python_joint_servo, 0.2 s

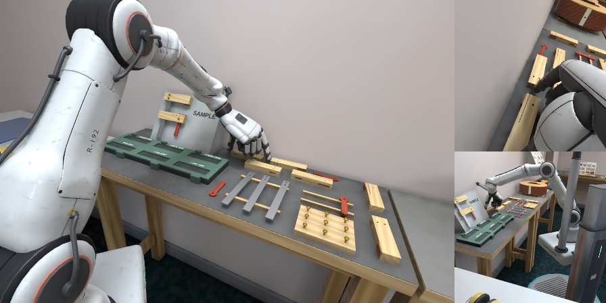R joints -51 29 86 -66 75 106, 598 427 28, 23 20 -95, 65 -76 0, 99, tips 21 -15 175, 22 148 176, 9 62 106, -14 57 94, -31 56 85. Torso joints 388. Base. Camera 216 -267 392, 35 84 -42, 93 -36 6
arm.servo_j([-0.889, 0.507, 1.498, -1.157, 1.310, 1.845])
arm.gripper.move(0.099)
arm.move_thumb(0.021, -0.015, 0.175)
arm.move_index(0.022, 0.148, 0.176)
arm.move_middle(0.009, 0.062, 0.106)
arm.move_ring(-0.014, 0.057, 0.094)
arm.move_little(-0.031, 0.056, 0.085)
torso.move(0.388)
base.move(0.000, 0.000, 0.000)

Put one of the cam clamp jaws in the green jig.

arm.servo_j([-0.889, 0.513, 1.504, -1.158, 1.300, 1.859])
arm.move_index(0.023, 0.148, 0.176)
arm.move_middle(0.009, 0.061, 0.106)
arm.move_ring(-0.015, 0.057, 0.094)
arm.move_little(-0.030, 0.056, 0.085)
